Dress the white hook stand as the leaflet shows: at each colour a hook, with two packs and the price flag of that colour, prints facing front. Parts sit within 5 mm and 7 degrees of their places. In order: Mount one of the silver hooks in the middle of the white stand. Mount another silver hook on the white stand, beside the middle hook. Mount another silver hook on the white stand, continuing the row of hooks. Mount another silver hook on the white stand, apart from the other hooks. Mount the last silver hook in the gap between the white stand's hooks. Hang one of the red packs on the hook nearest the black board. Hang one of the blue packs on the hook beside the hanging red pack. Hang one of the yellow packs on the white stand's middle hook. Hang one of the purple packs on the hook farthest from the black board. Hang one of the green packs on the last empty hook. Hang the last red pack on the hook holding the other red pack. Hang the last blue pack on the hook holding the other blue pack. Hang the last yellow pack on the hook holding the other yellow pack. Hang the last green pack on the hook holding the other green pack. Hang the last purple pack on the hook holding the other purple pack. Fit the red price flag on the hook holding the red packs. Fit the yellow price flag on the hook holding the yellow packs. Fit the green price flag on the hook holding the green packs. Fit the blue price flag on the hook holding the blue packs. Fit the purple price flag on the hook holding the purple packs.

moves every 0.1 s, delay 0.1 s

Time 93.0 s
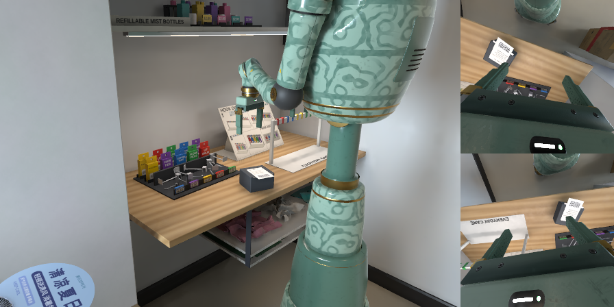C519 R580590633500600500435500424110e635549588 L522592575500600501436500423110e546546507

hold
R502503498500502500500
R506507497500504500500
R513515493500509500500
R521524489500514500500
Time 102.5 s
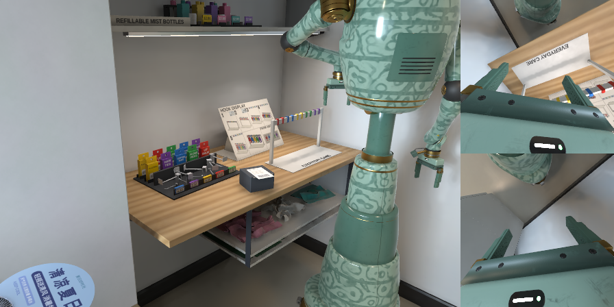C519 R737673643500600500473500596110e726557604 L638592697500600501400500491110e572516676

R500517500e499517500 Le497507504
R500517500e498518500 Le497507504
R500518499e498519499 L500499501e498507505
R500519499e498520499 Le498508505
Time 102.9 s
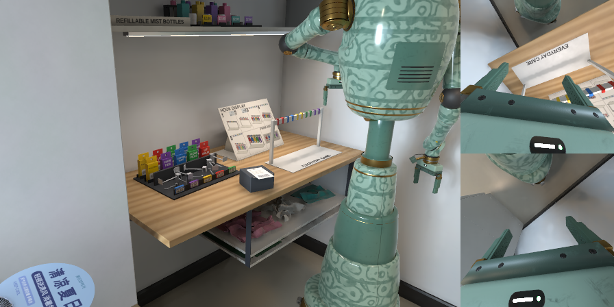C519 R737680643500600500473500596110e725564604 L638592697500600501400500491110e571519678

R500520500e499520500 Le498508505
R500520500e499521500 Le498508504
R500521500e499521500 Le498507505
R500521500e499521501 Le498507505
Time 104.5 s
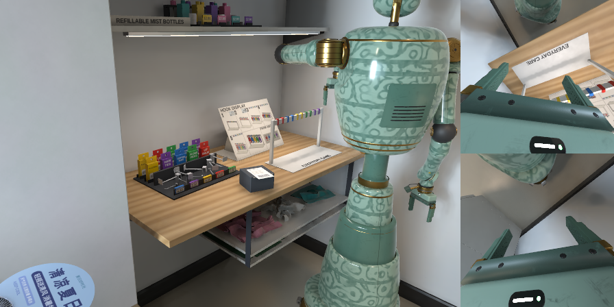C519 R738718642500600500473500596110e724600607 L638592697500600501400500491110e567530684

R500521500e499521501 L500500501500499500500e500505503
R500521500e498521501 Le500505503
R499522499e499521501 Le500506503
R499521500e499521501 Le500506502
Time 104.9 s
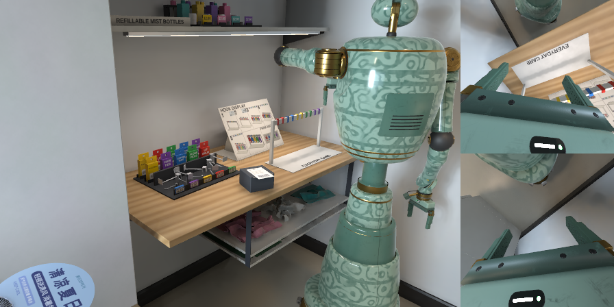C519 R738727642500600500473500596110e723609607 L638592697500600501401500490110e567533685

R500520500e499520500 Le500506502
R500520500e498520501 Le500505502
R500520499e499520501 Le500505502
R500519500e499520501 Le500505502
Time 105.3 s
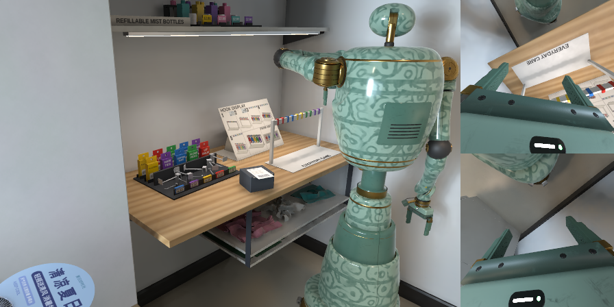C519 R737736642500600500473500596110e723618607 L638592697500600501401500490110e567535686

R501519500e499520500 Le500506502
R500519500e498520500 Le501506502
R500518500e498519499 Le501506502
R500517500e498519498 Le501505501
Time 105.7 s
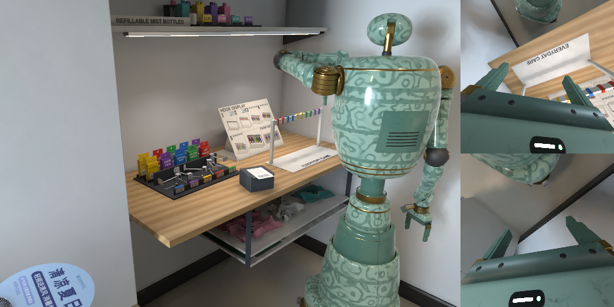C519 R737745642500600500473500596110e722627607 L638592697500600501401500490110e566538687

R500516500e498519497 Le501506501
R500516499e498517499 Le501505501
R500515499e498515501 Le501504501
R500514500e499513502 Le501504501
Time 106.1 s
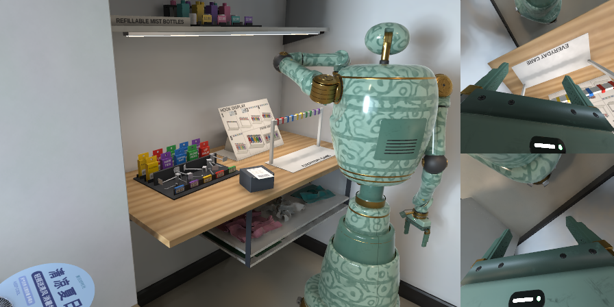C519 R738752642500600500473500596110e721635607 L638592697500600501401500490110e566540687

R500512500e499513502 Le501505501
R500511500e499511501 Le501504501
R500511500e499511501 Le501503501
R500510500e499510501 Le501503500
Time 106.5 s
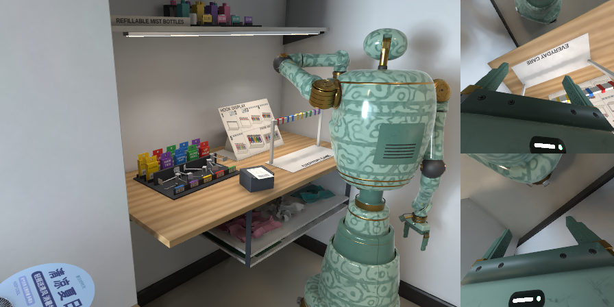C519 R738757642500600500473500596110e721640607 L638592697500600501401500490110e566542687

R500508500e499508501
R500507500e500506501 L500500500
R500506500e500505502 L500501500
R500504500e499504501
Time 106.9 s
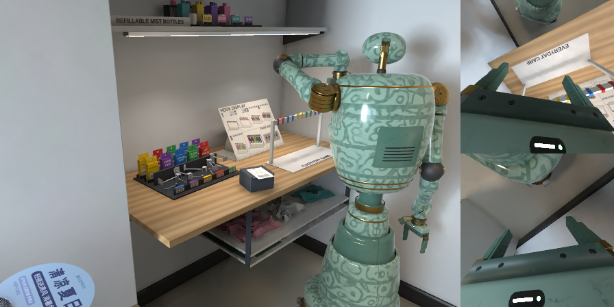C519 R738760642500600500473500596110e720644608 L638592697500600501401500490110e567543687

R499503500e499503501
R500502500e499502501
R500501500e499501501 L500500500
Re500501500
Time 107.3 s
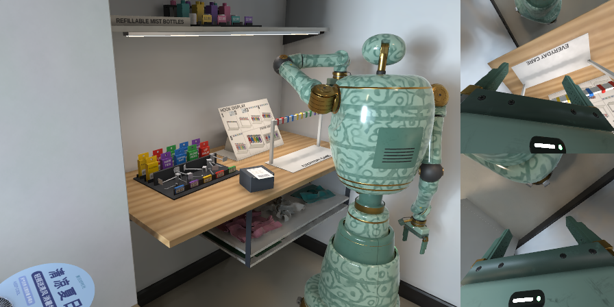C519 R737762642500600500473500596110e720645608 L638592697500600501401500490110e567543687

hold
hold
hold
L494501499
L486502498500499500500
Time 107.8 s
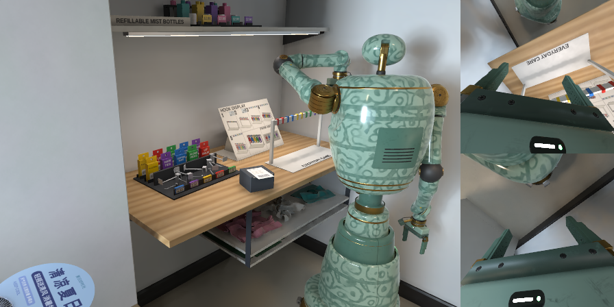C519 R737762642500600500473500596110e720645608 L638592697500600501401500490110e567543687

L473504495500497500500
L461505493500495500460
L448507491500494500460
L440508490500493500460e450518461
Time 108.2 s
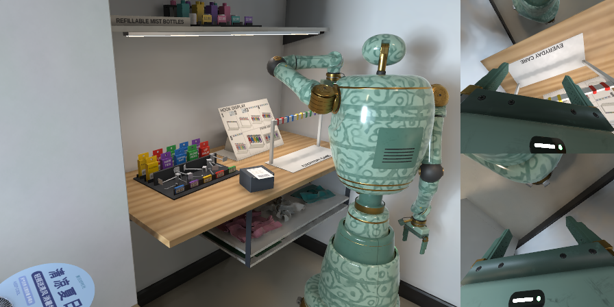C519 R737762642500600500473500596110e720645608 L628594696500600501401501486109e556545682

L437509490499493501460
L437509490499493501460
L437509489500492501484
L437509489500492501500
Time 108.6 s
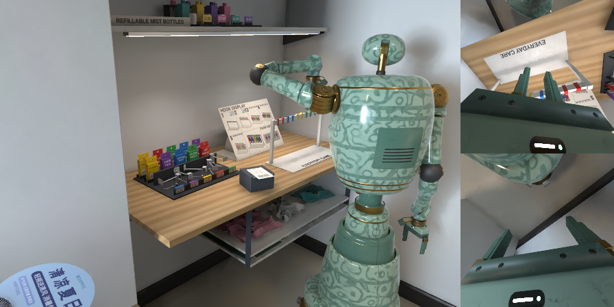C519 R737762642500600500473500596110e720645608 L605597693501600501403501477029e536553663

L436508489500493501500
L436508489499493501500
L436509489499492501500
L437509490500492501500
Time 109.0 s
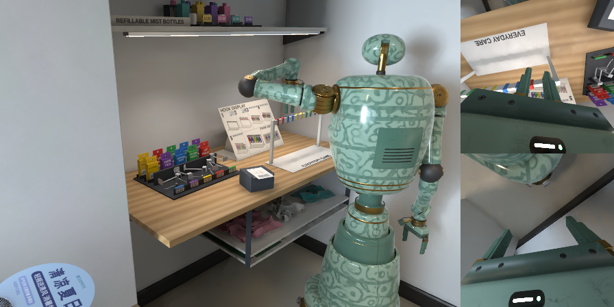C519 R737762642500600500473500596110e720645608 L574601688501600501406501466024e524563638

L437509490500493501500
L436509490500493501500
L435509490500493501500
L435509490500492501500
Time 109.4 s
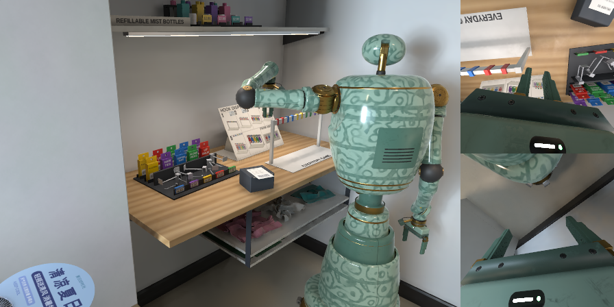C519 R737762642500600500473500596110e720645608 L548605684501600501410501456024e522570618

L436509489500492502500
L436509489500493502500e502506486
Re499501499 L436510490500493501500e501507493
L437512490500492501500e501504499
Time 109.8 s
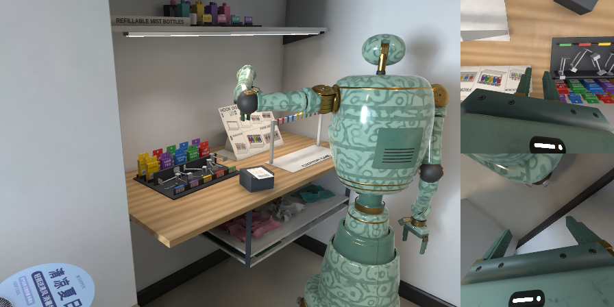C519 R737762642500600500473500596110e720645608 L524608680500600501415501447024e523573609

L441520490500492501500e501502501
L448531491500493502500e501503504
L460543494500493502500e500504503
L473552496500493502500e501503502
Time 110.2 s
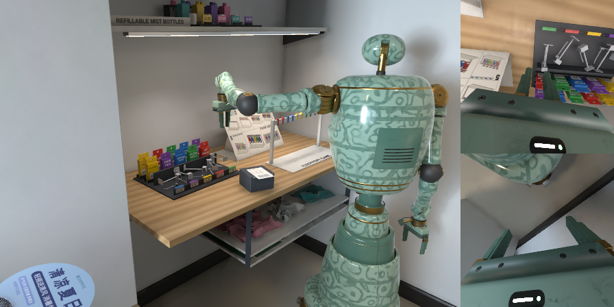C519 R737762642500600500473500596110e720645608 L496618676500600501422501437024e523575609

L485554497501493502500e500503502
L494547499501494501500e500502503
L499534499501496501500
L500522500
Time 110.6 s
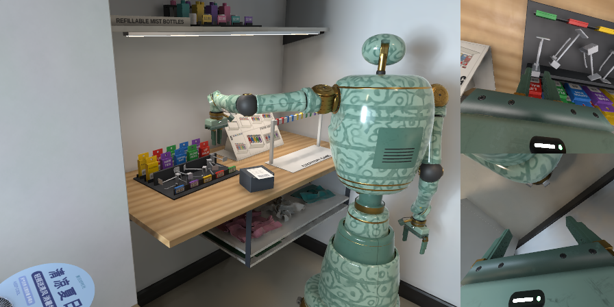C519 R737762642500600500473500596110e720645608 L488640675500600500428500430024e523576611

L500510500501499501500
L500503500
L500501500
hold
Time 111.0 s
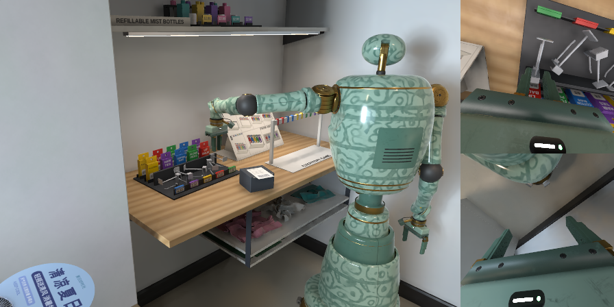C519 R737762642500600500473500596110e720645608 L488646675499600501430500429024e523576612

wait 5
L501499500
hold
L500499500
hold
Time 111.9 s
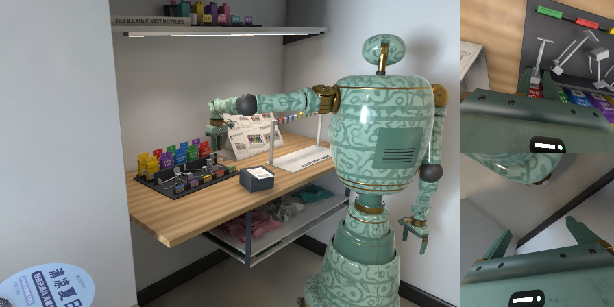C519 R737762642500600500473500596110e720645608 L488646675499600501430500429024e523576612

L500500500
L500504500
L499509500501499500500
L499516500
L499522500
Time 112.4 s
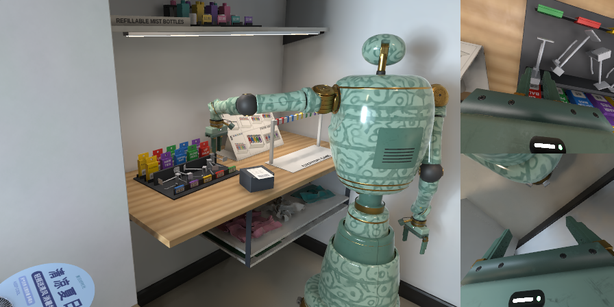C519 R737762642500600500473500596110e720645608 L488647675499600502430500428024e523576612

L499521499
L500515499
L500507500
L500503500
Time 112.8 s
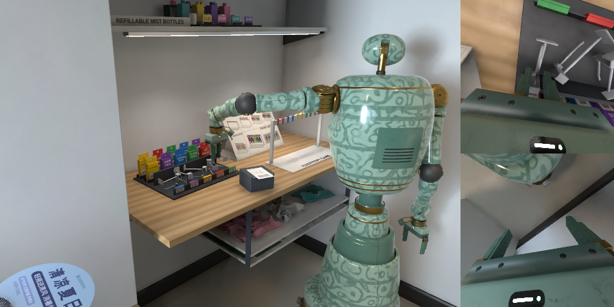C519 R737762642500600500473500596110e720645608 L488656675499600502431501428024e522575615

hold
hold
L501499500500500500476
hold
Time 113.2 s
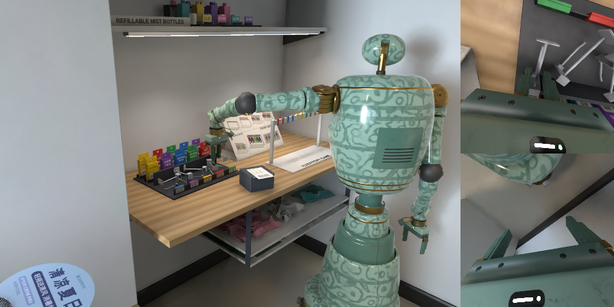C519 R737762642500600500473500596110e720645608 L488657675499600502431501428024e522575615

hold
hold
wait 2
L500493499
L500484499
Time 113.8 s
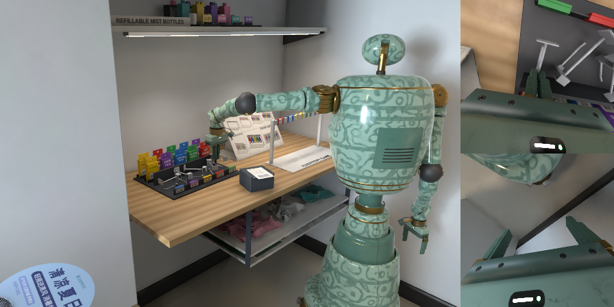C519 R737762642500600500473500596110e720645608 L488657675499600502431501428004e522575615

L500470500
L501457501
L500445501
L501438501
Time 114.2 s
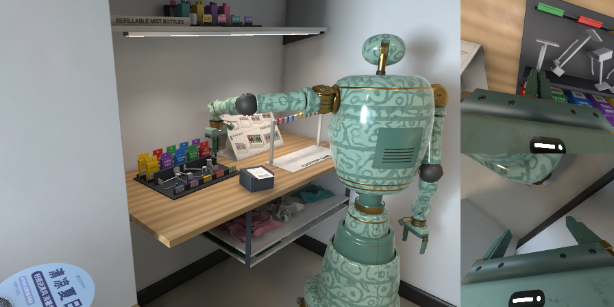C519 R737762642500600500473500596110e720645608 L488645675499600502431501428004e523575611

L504434502499501499500
L510435505
L523442510
L536452515
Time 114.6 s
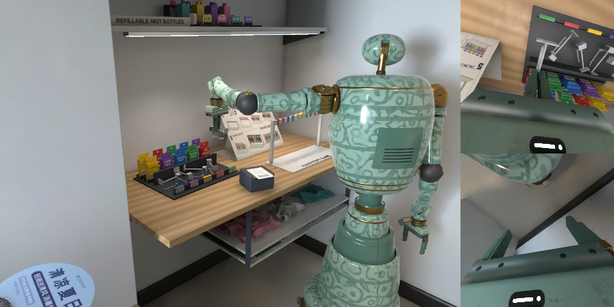C519 R737762642500600500473500596110e720645608 L490618676499600503430501428004e523573610

L548465520499501500500
L557477524
L562485525
L563488525500501499500
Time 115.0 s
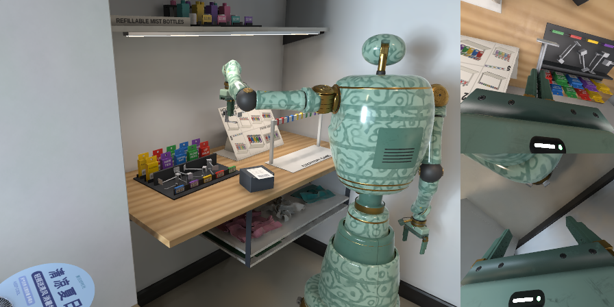C519 R737762642500600500473500596110e720645608 L508602683498600502430500429004e522570615

L563490525
L564491525
Re501500500 L564491526499501498500e503487538
L564490526
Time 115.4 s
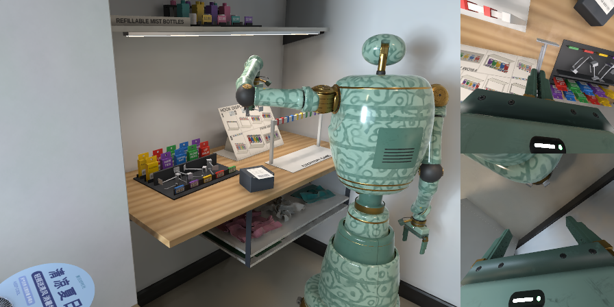C519 R737762642500600500473500596110e720645608 L535598693498600502429500429004e522568626

L564489525500501499500
L564490524
L564490524
L564490525500501499500
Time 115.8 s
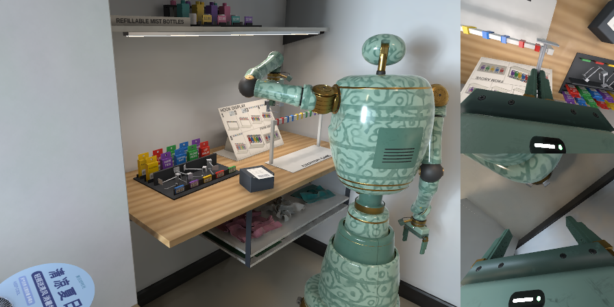C519 R737762642500600500473500596110e720645608 L561594704499600501428500430004e526561645

L564491525
L564494524
L560503523
L553514520500501499500e531503540
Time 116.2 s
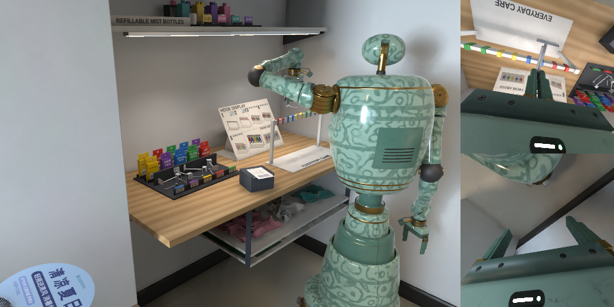C519 R737762642500600500473500596110e720645608 L588590714499600501428500431004e537552665

L540528515
L525536509
L513532504
L505522500
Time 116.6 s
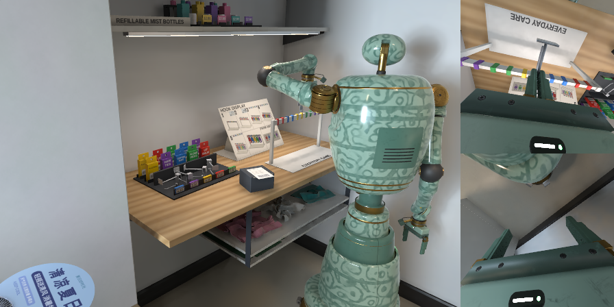C519 R737762642500600500473500596110e720645608 L605600721499600500427500431004e548556679

L502512499
L501505499
hold
L500500500
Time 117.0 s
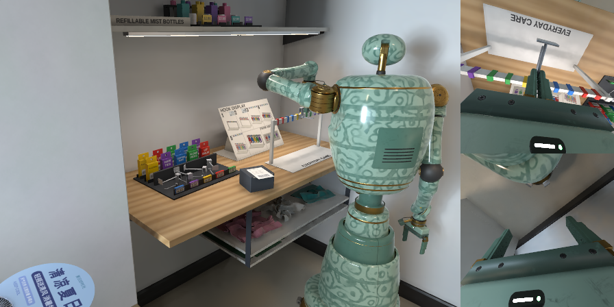C519 R737762642500600500473500596110e720645608 L606607721500600501427500432004e548560679

L500500500
hold
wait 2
L498501502501500501500
L496502504
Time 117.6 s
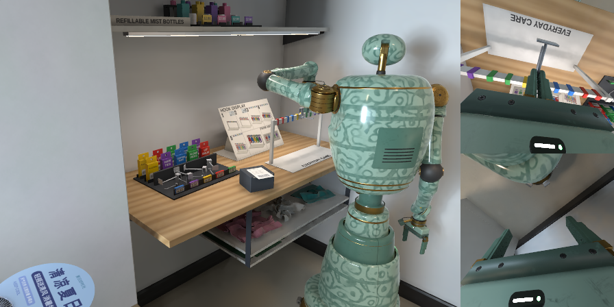C519 R737762642500600500473500596110e720645608 L606607721500600501427500432004e548560680

L495505505501500501500
L495508505502500501500
L496512503
L498515501
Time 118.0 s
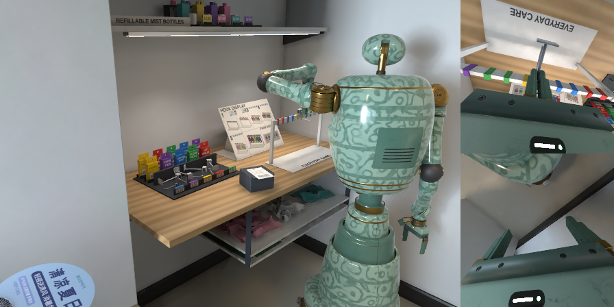C519 R737762642500600500473500596110e720645608 L604610724498600503427501432004e547562679

L500515500
L500512500
L500507500
hold
